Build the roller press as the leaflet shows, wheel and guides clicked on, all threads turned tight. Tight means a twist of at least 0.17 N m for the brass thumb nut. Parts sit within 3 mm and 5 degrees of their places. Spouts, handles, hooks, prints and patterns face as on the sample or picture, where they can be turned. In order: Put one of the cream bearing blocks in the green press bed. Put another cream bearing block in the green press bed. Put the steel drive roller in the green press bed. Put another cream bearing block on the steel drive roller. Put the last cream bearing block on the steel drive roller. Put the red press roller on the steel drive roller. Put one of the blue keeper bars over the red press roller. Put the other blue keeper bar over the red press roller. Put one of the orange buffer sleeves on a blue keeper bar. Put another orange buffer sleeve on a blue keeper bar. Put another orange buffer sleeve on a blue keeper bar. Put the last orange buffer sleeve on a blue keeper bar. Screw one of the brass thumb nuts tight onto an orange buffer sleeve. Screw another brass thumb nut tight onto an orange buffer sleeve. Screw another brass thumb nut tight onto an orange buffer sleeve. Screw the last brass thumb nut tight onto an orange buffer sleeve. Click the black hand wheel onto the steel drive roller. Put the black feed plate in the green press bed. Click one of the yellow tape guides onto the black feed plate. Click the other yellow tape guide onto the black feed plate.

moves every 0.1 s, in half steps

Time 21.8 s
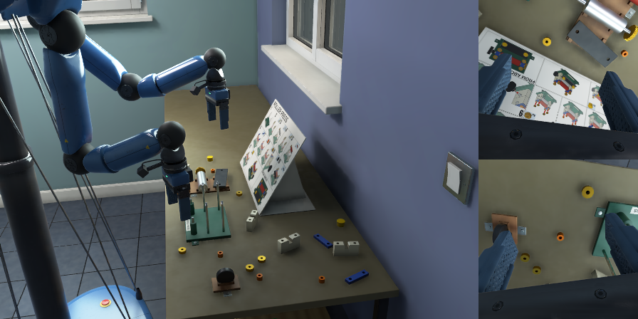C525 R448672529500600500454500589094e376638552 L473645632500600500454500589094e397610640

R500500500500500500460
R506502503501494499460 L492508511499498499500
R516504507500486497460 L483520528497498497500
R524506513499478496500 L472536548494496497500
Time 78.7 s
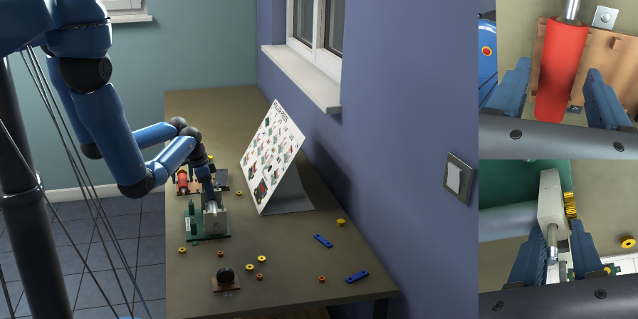C525 R466701603526597504485500599028e420646527 L433711652500600501599500516057e370650604

R500494500
R500474500
R500448500
R501430499
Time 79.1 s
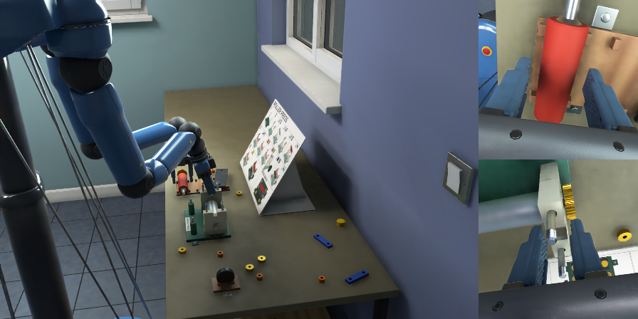C525 R466695603526597504484500599028e420646527 L433711652500600501599500516057e370650604

R507426493500500500511
R530444473501498499500
R553468452503494494500
R567492434503492494500
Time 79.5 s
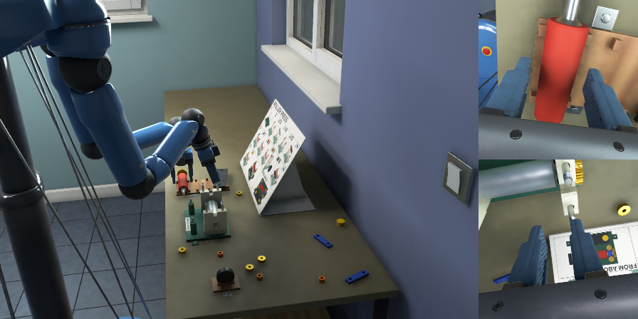C525 R472683597527596506482499598029e422646525 L433712652500600500599500516057e370650604

R574508427503492494500
R579514426503492494500
R579514426503492491500
R579512429503492491500
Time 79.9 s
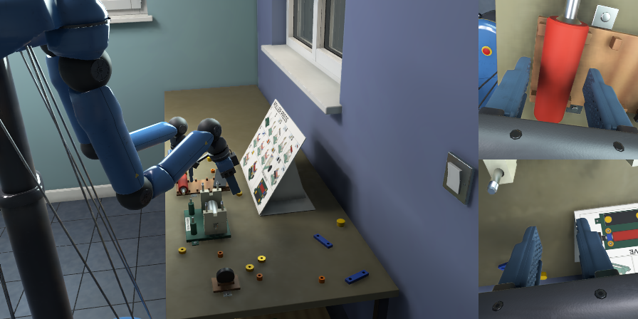C525 R490685581531595510476497597039e422648515 L433711652500600501599500516057e370650604

R576514429503492491500
R577514427503492491500
R577514427501492493500
R577512427501492493500
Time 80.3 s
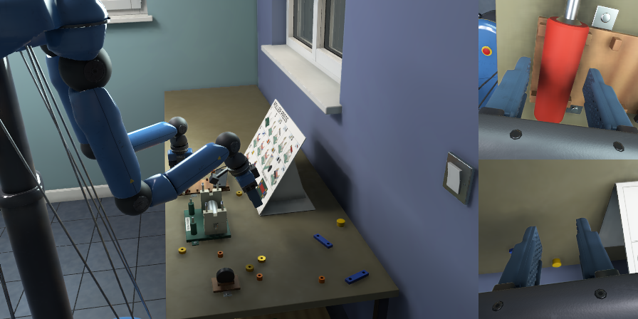C525 R505688567535593514470497595039e423649510 L433711652500600501599500516057e370650604

R579512429503492491500
R579512429503494491500
R577512427503494491500
R577512427501492493500
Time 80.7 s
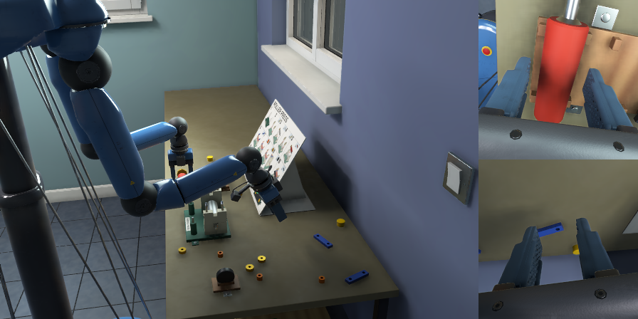C525 R524691548539590519463496593039e428648508 L433711652500600501599500516057e370650604

R577512427501492493500
R577512427503492491500
R577512427503492491500
R577512427501494490500
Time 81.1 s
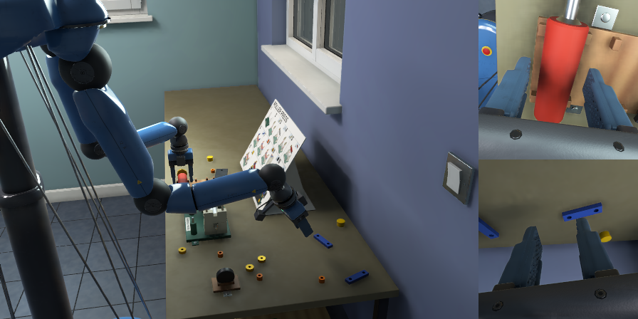C525 R542694532543587524457497590039e438646505 L433711652500600501599500516057e370650604

R577512427500494492500
R577512427501492493500
R576512429503492491500
R572512430500494492500
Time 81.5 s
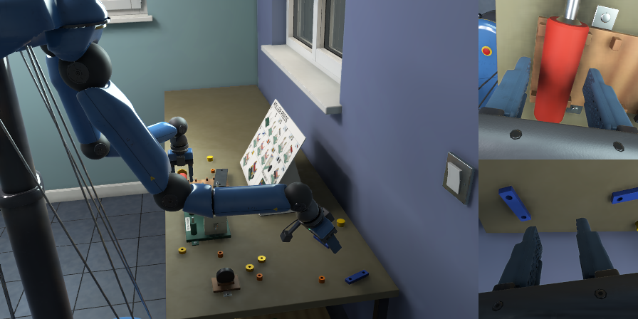C525 R559697516547584528452498588039e452640500 L433711652500600501599500516057e370650604

R566512436501496493500
R545520457501496496500
R521528479500498497500
R507518493
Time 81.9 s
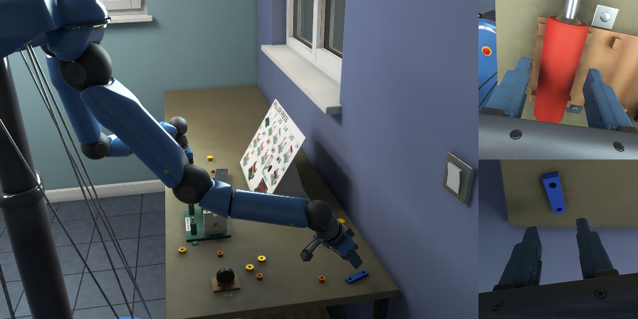C525 R569702505549582530449499586039e464632495 L433711652500600501599500516057e370650604

R500504500
hold
hold
R500498500 L500498500
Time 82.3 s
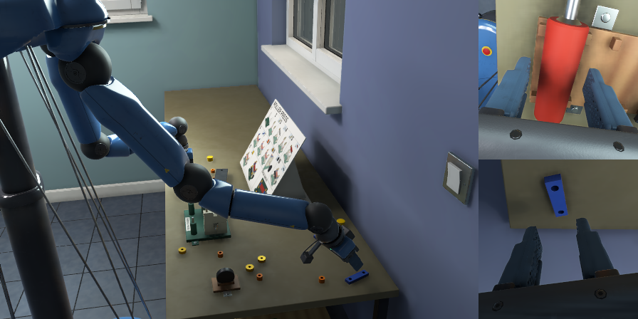C525 R569703505549582529449500586039e464632495 L433711652500600501599500516057e370650604

R500490500e500490500 L500488500e500490500
R500474500e500474500 L500474500e500474500
R500464500e501462501 L497466500e500464500
R499466501e501464501 L497468500e500466500
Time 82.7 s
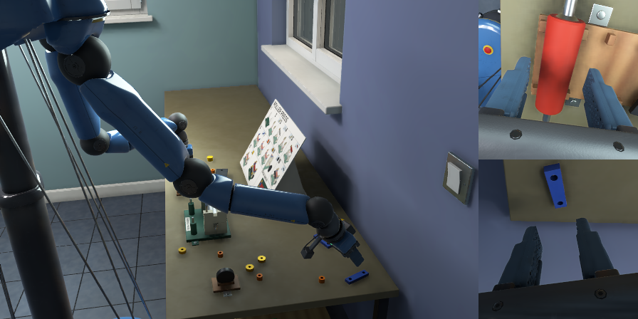C525 R570699505549582529449500586039e464627495 L433707652500600501599500516057e370645604

R499480501e500478500 L499480499e500478500
R500494500
hold
hold
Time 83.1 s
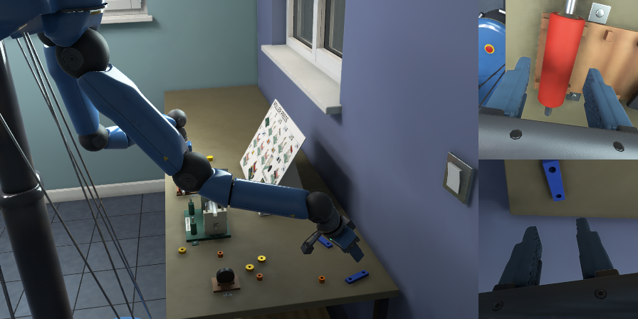C525 R570695505549582529449500586039e464624495 L433704652500600501599500516057e370642604

hold
hold
L499514504499500499500
L499530507
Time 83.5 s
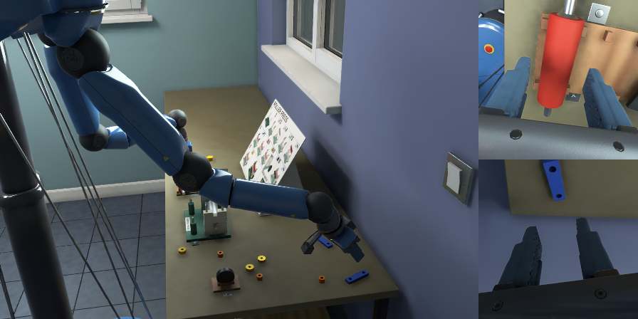C525 R570695505549582529449500586039e464624495 L433704652500600501599500516057e370642604

L500536506
L501536501
L500534500
L500528500
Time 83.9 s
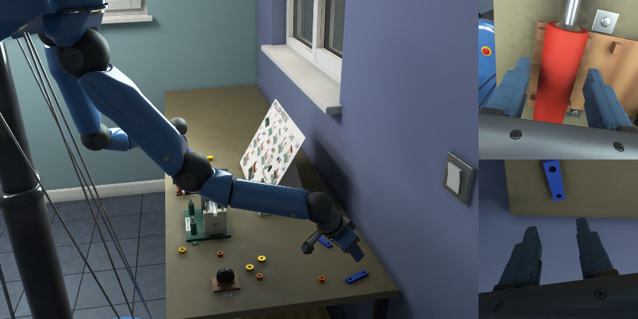C525 R570695505549582529449500586039e464624495 L433714653500600500599500516057e371642605

L500514500
hold
hold
L499500499500502500474
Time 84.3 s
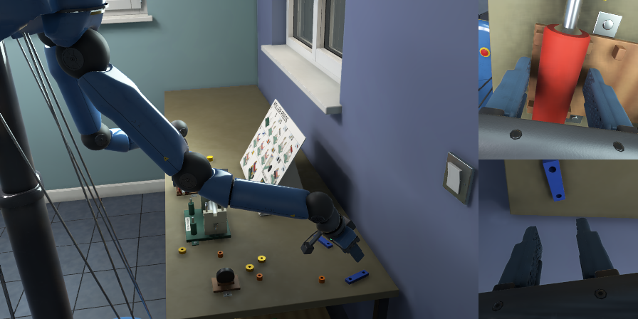C525 R570695505549582529449500586039e464624495 L433715653500600500599500516057e371642605

hold
hold
hold
hold
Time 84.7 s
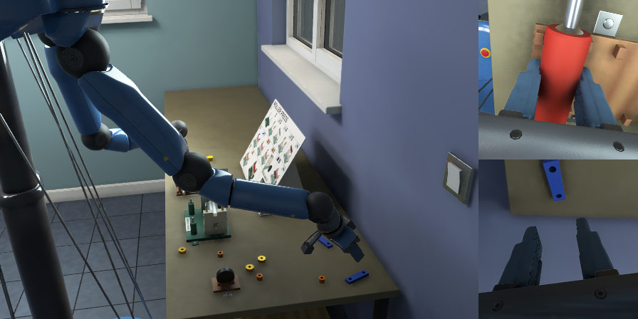C525 R570695505549582529449500586039e464624495 L433716653500600500599500515037e371642605

hold
L499484501
L499460501500500500492
L500436500
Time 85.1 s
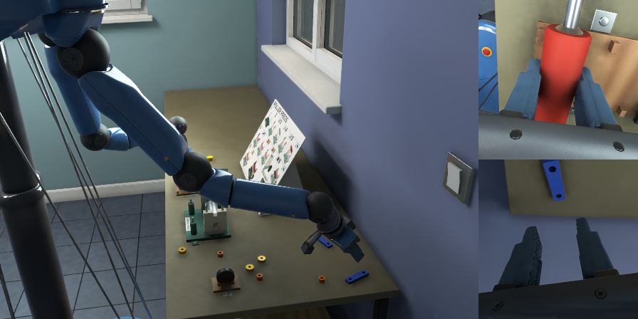C525 R570695505549582529449500586039e464624495 L433710653500600500599500515037e370642604

L500420500
L500414500
L501416499
L507420490
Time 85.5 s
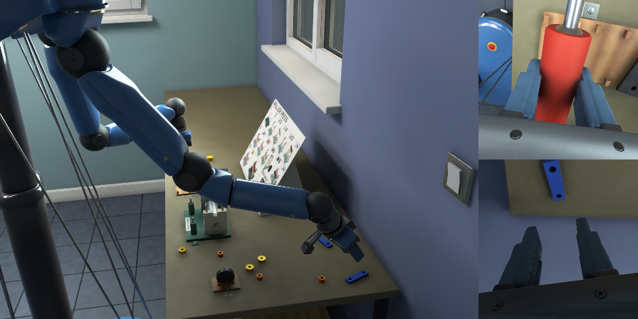C525 R570695505549582529449500586039e464624495 L433691653500600500599500515037e370642604

L514424474
L525442452
L540468425
L549488408
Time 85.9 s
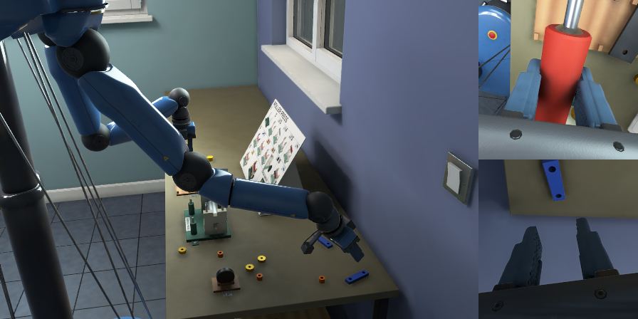C525 R570695505549582529449500586039e464624495 L440681640500600501599500515037e372642603

L550498403
L550502403
L550502403
L550502403
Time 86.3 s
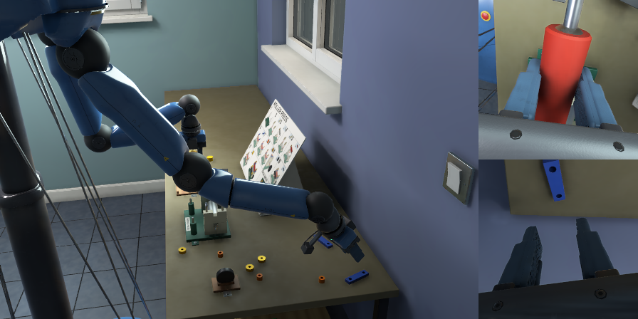C525 R570695505549582529449500586039e464624495 L451681618500600501599500515037e375641600

L550502403
L552502402
L552502402
L547512409
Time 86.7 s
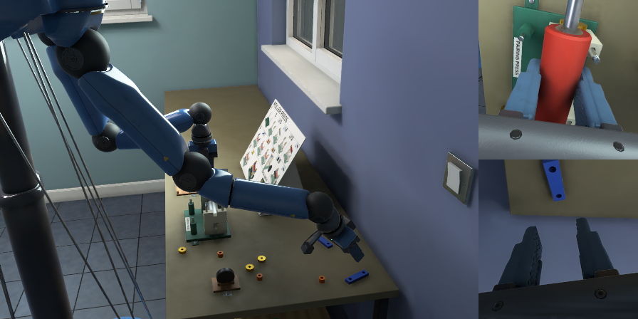C525 R570695505549582529449500586039e464624495 L462682596500600501599500515037e383640596

L540530422
L529542447
L514546477
L501534496499498499500
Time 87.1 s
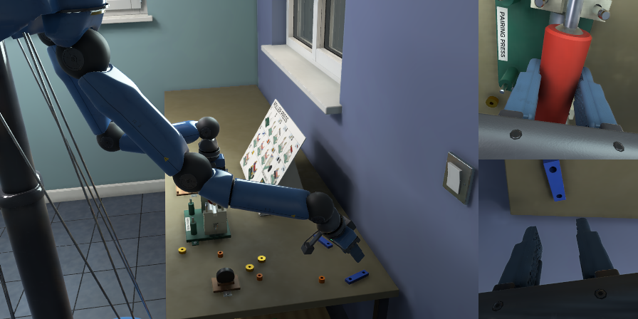C525 R570695505549582529449500586039e464624495 L467691587500600500599500515037e388638593

L499516501
L499502501
hold
hold
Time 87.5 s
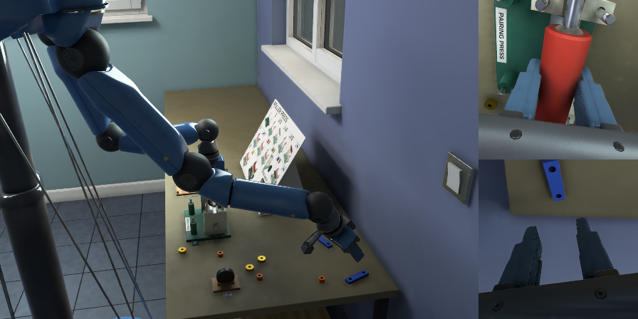C525 R570695505549582529449500586039e464624495 L467692587500600500599500516037e387638593

L500500500
L500502503500502500500
L500504503
L500506500
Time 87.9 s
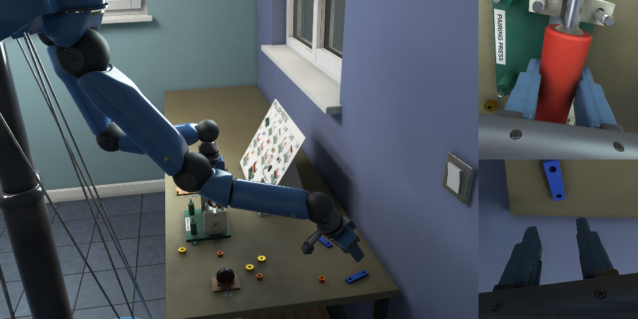C525 R570695505549582529449500586039e464624495 L467693587500600500599500515037e388638594

L500508500
L500510500
L500510500
L499510499
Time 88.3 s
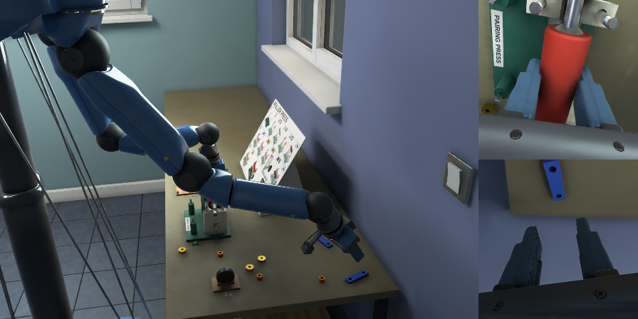C525 R570695505549582529449500586039e464624495 L468695587500600500599500515037e388638594

L497510500
L499508501
L500508500
L501508499
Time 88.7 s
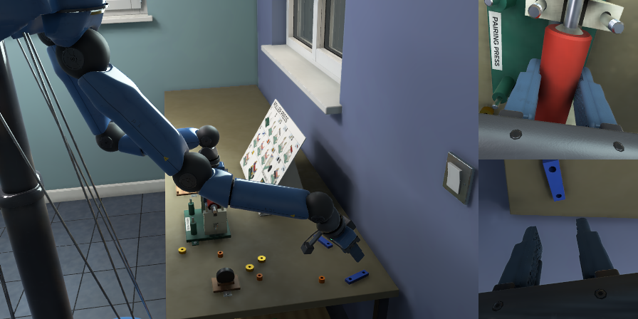C525 R570695505549582529449500586039e464624495 L467698587500600500599500515037e387638594

L500510500
L500510500
L500510500
L500508500
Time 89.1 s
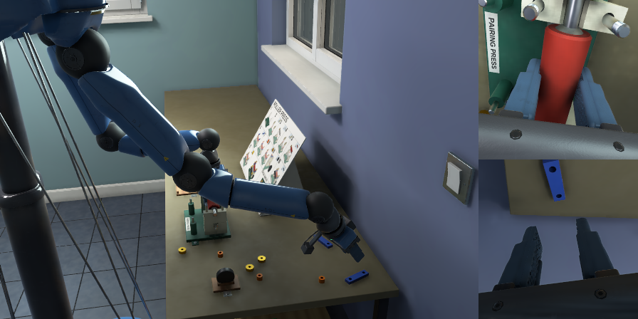C525 R570695505549582529449500586039e464624495 L468700587500600500599500515037e388638594

L497506500
hold
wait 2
L500500500500500500510
R499500499
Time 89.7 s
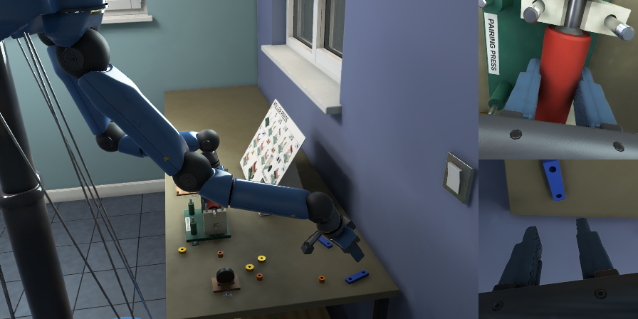C525 R570695505549582529449500586039e464624495 L467701587500600500599500515037e387638594

hold
hold
hold
L500494500
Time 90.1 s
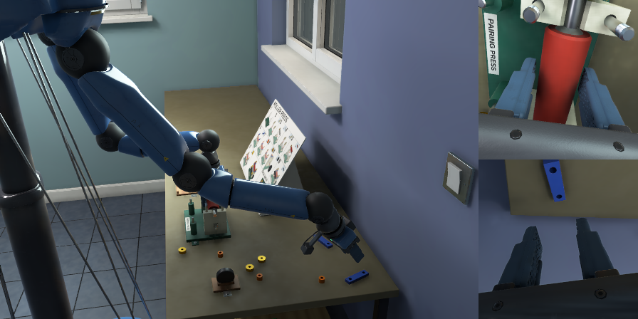C525 R570695505549582529449500586039e464624495 L467701587500600500599500515047e388638594

L500474500
L500452500
L499436501
L499428507500498500489
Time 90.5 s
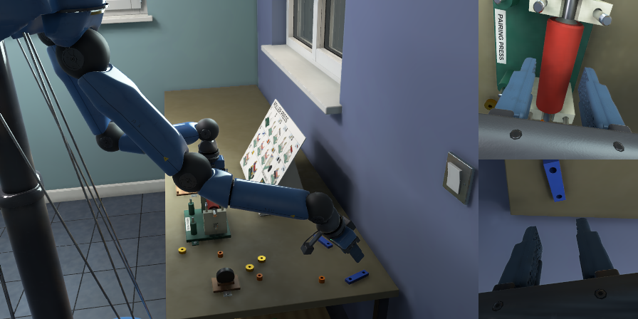C525 R570695505549582529449500586039e464624495 L467689588501600500599499515047e388638594

L497440531497492497500
L496460558496486496500
L495486582494482494500
L495504596494478494500
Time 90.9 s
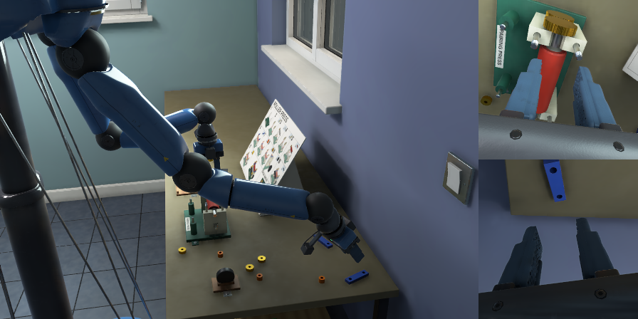C525 R570695505549582529449500586039e464624495 L467682602505600496596497527036e386639597

L495512599493476493500
L494512598493478493500
L494510598493478493500
L495510599493476493500
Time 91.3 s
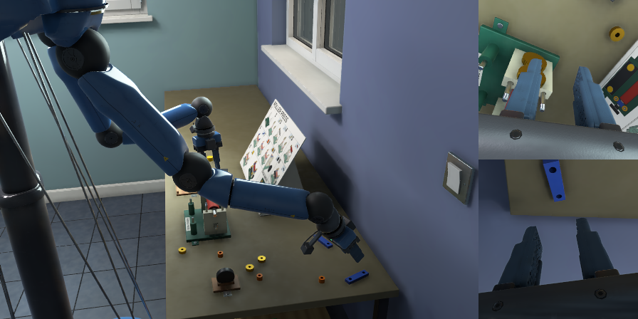C525 R570695505549582529449500586039e464624495 L466685624511599491590494544036e384639603

L495512599493476493500
L495510599493478493500
L494510600493478496500
L494510598493478496500
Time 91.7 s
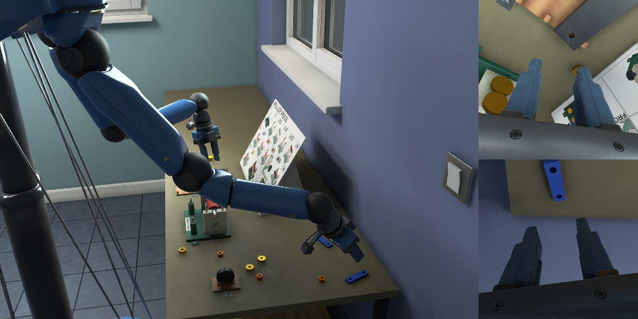C525 R570695505549582529449500586039e464624495 L465688647517598487580494559036e386637611

L495510599491478494500
L494510598490478496500
L494510598490478496500
L494510598490478496500
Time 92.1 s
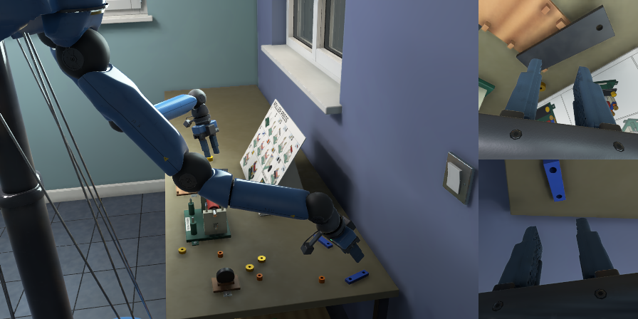C525 R570695505549582529449500586039e464624495 L463690669523596482569497572036e390633623

L495510596490478496500
L496510586491480494500
L496518555494488497500
L496526527499494499500
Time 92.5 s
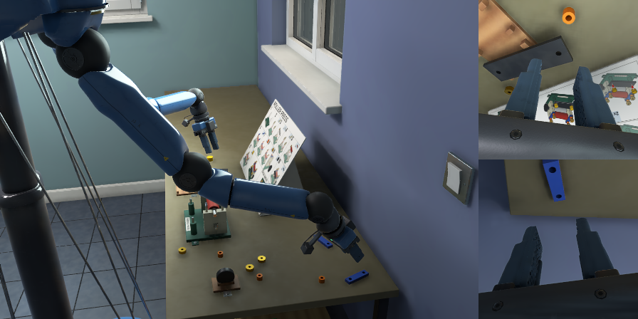C525 R570695505549582529449500586039e464624495 L463693684527594479560500580036e395625636

L500516508
L500504500
hold
hold
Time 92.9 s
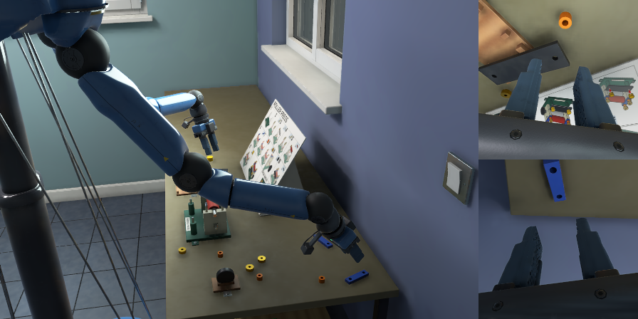C525 R570695505549582529449500586039e464624495 L463695685528594480559499580036e395625637

L500500500
R500508500e500510500 L500510500e501508501
R500526500e500526500 L500526500e501526501
R500540500e500538500 L500540500e501538501
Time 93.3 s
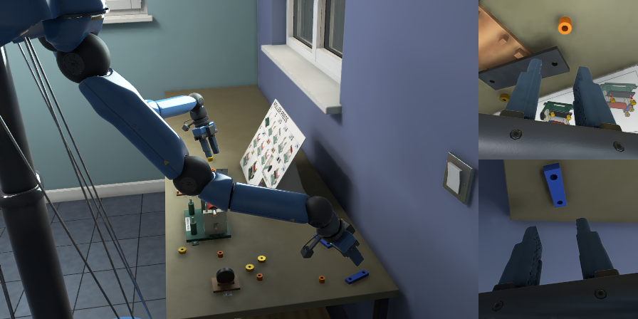C525 R569698505549582529449500586039e465627495 L463698685528594480559499580036e395627637

R500548500e503540500 L500546500e501540501
R500548500e503538500 L500548500e503538503
R500542500e501538501 L500542500e501538501
R500528500e497542500 L500528500e499540499
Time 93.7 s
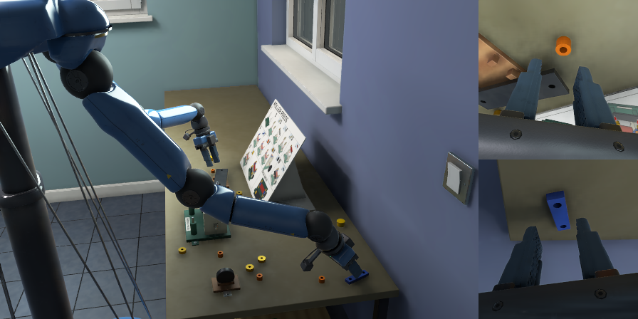C525 R570710505549582529449500586039e465635495 L463710685528594480559500580036e395636638

R500512500e494532500 Le497530497
hold
hold
hold
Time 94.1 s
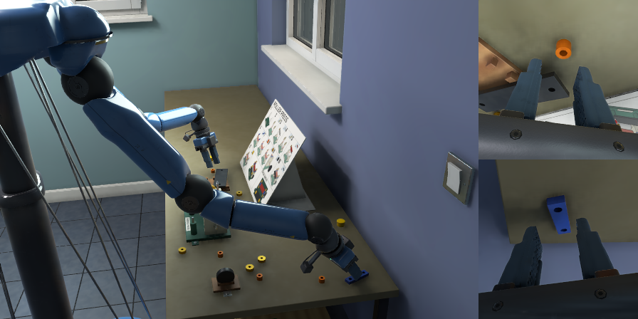C525 R570710505549582529449500586039e464639495 L463710685528594480559499580036e395640637

hold
R500514503499498499500
R499528504
R499530504
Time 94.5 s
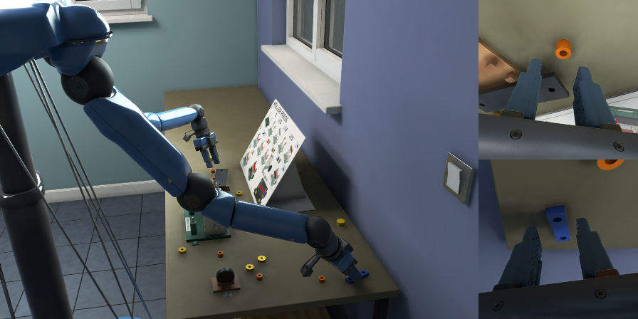C525 R570714506550582529449500586039e466638495 L463710685528594480559499580036e395640637

R499524501
R500512500
hold
hold
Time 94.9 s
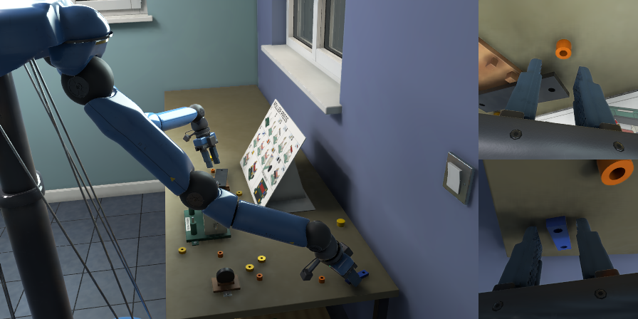C525 R570717506550582529448501586039e467637495 L463710685528594480559499580036e395640637

R497500500499500501474
hold
R500500500
hold
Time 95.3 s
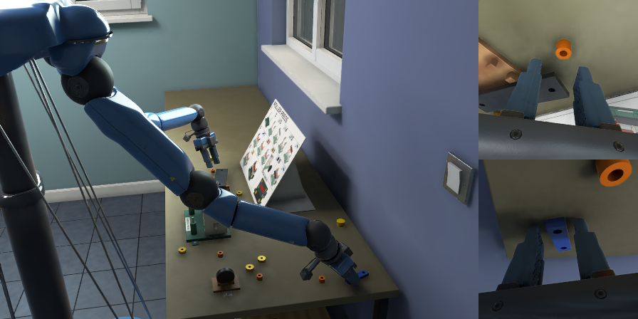C525 R570717506549582529448501586027e467637495 L463710685528594480559499580036e395640637

hold
hold
R500496500
R499476501
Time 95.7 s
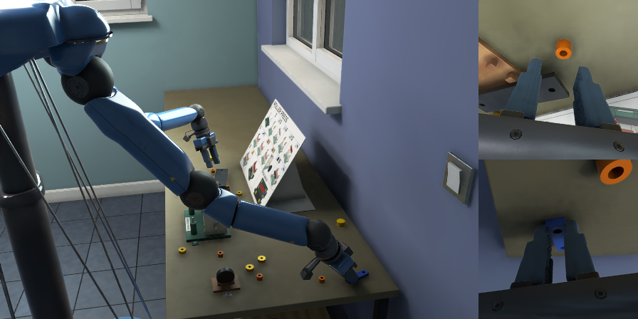C525 R570716506549582529448501586018e467637495 L463710685528594480559499580036e395640637

R492456506501500499492
R466454520500504500500
R438462534501506501500
R421470543500508500500
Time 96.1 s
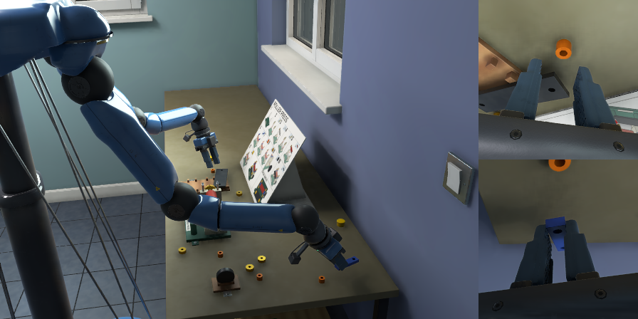C525 R560707511550582527451500587018e454646498 L463710685528594480559499580036e395640637

R415474549500508500500
R414476550500508500500
R414476550501508501500
R414478550501510501500
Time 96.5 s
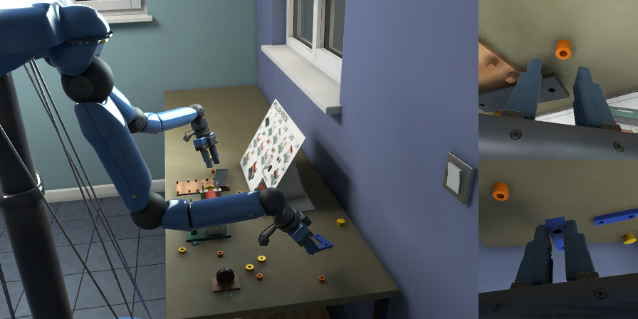C525 R541701522551582524458500591018e434655502 L463710685528594480559499580036e395640637

R415478549500510500500
R414476550500508500500
R414476550501508501500
R414478550501508501500
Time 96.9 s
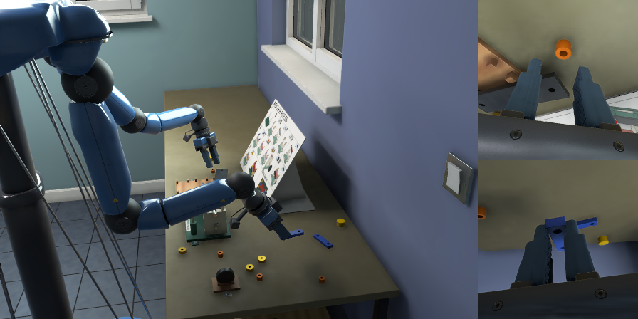C525 R524696532553583520464500593018e416658502 L463710685528594480559499580036e395640637

R414478550500508500500
R415476549500508500500
R415476549500508500500
R417476550500508500500
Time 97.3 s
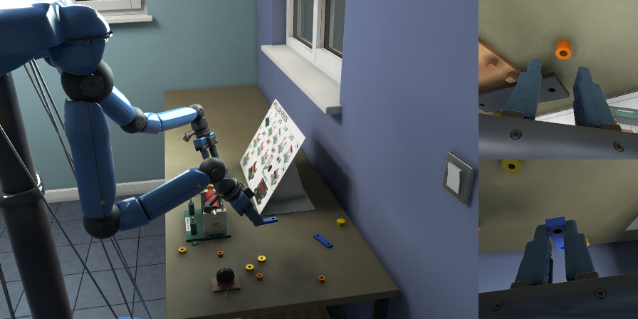C525 R503690544554582516471501596018e404658498 L463710685528594480559499580036e395640637

R414478550501508501500
R414478550501508501500
R417476550500508500500
R415476551500508500500
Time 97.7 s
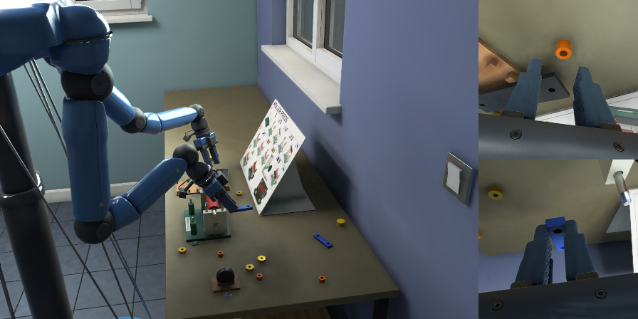C525 R484685556556582512477501597018e400657491 L463710685528594480559499580036e395640637

R415478551501508501500
R418480549501508501500
R427484543500508500500
R451500530500506500500
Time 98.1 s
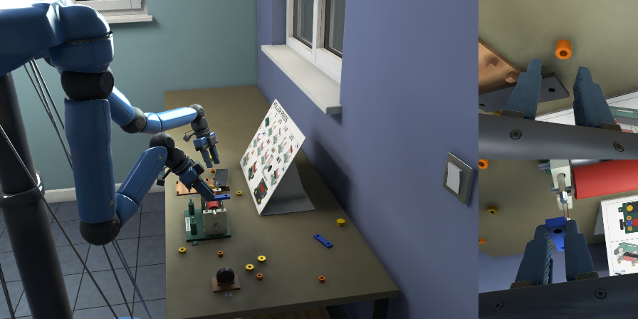C525 R469681564557582509483501599018e404657490 L463710685528594480559499580036e395640637

R473518519
R490516507
hold
hold
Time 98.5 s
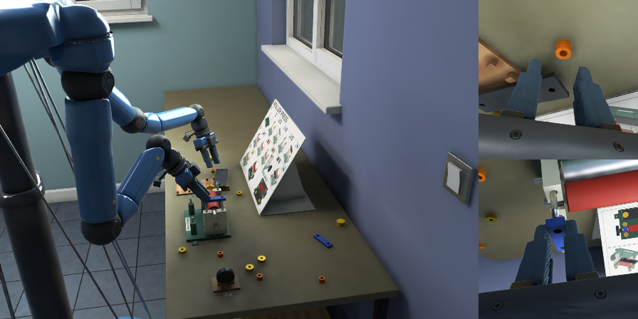C525 R465683567556582509484500599018e405657490 L463710685528594480559499580036e395640637

R500500500
hold
R500502500
R500504500
R500508500
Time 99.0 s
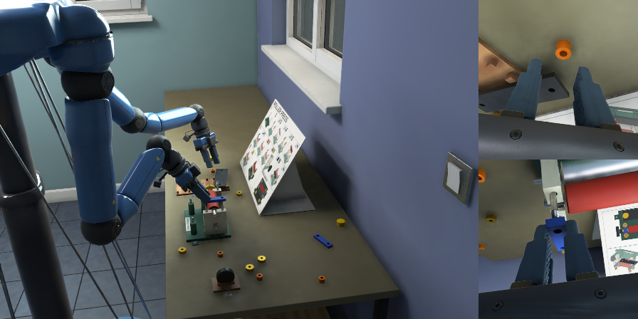C525 R465684567556582509484500599018e405657490 L463710685528594480559499580036e395640637

R500510500
R500510500
R500512500
R503514500
